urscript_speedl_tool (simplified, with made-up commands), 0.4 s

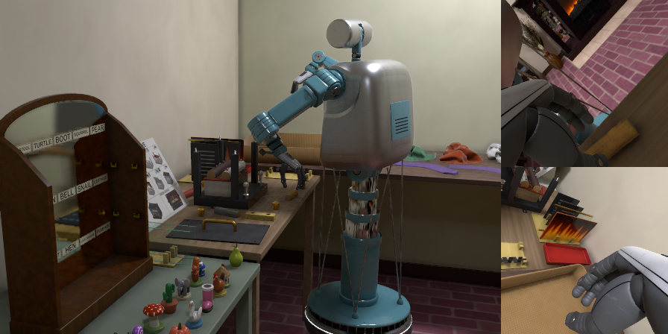R 259 292 2929, 0 100 0, -93 0 -36, 18, tips 15 30 124, 24 63 125, 6 63 125. L 172 590 2282, 0 100 -1, -91 0 41, 41, tips 15 -19 124, 24 -75 126, 6 -76 126. Base. Camera 644, 0 22 98, 100 0 0

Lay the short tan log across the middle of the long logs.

right: speedl(in_tool([0.000, 0.000, 0.000, 0.00, 0.00, 0.00]), a=5)
right: rq_move(208)
right: set_thumb([0.000, 0.000, 0.000])
right: set_index([0.000, 0.000, 0.000])
right: set_middle([0.000, 0.000, 0.000])
left: speedl(in_tool([-0.001, -0.001, 0.028, 0.00, 0.00, 0.00]), a=5)
left: rq_move(156)
left: set_thumb([0.000, -0.006, 0.000])
left: set_index([0.000, 0.012, -0.003])
left: set_middle([0.000, 0.010, -0.003])
set_base([0.000, 0.000, 0.000])
